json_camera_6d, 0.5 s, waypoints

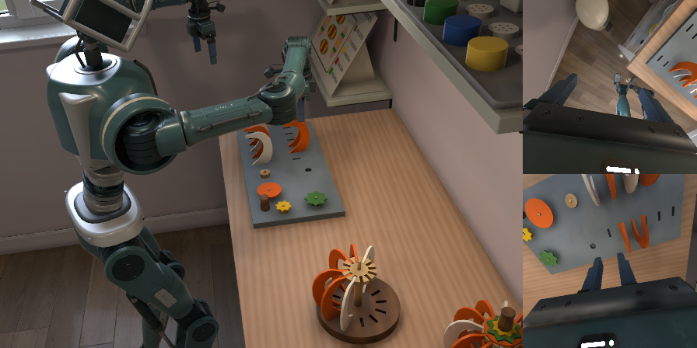R 113 -174 1695, 7 81 59, -4 -59 81, 27. L -184 -396 1915, 7 80 59, 50 48 -72, 110. Base. Camera 1902, -7 -81 -59
{"right": {"position": [0.113, -0.174, 1.695], "rotation": [-0.997, 0.076, 0.010, -0.037, -0.585, 0.810], "gripper": 0.027}, "left": {"position": [-0.184, -0.396, 1.915], "rotation": [0.864, -0.347, 0.366, 0.499, 0.484, -0.719], "gripper": 0.110}, "base": [0.000, 0.000, 0.000]}

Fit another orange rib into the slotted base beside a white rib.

{"right": {"position": [0.111, -0.185, 1.736], "rotation": [-0.989, 0.135, -0.062, -0.130, -0.582, 0.803], "gripper": 0.027}, "left": {"position": [-0.184, -0.396, 1.915], "rotation": [0.864, -0.346, 0.366, 0.499, 0.483, -0.719], "gripper": 0.110}, "base": [0.000, 0.000, 0.000]}
